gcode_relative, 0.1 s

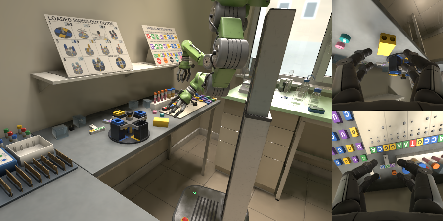R 404 -471 187, 0 0 -100, 39 92 0, 43, tips 19 -30 146, 18 29 146, -18 30 147, -18 -29 146. L 329 1 96, 55 31 -78, -49 87 -1, 70, tips 18 43 146, 18 -43 146, -18 -43 146, -18 43 147. Base. Camera -12 1083 527, 31 -88 -35, -93 -35 7

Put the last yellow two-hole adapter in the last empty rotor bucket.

T1 G91 G1 X0.0 Y0.0 Z0.0 A0.0 B0.0 C0.0 S43.2
T2 G91 G1 X-3.4 Y-2.4 Z-1.8 A0.0 B-0.4 C-0.9 S70.1
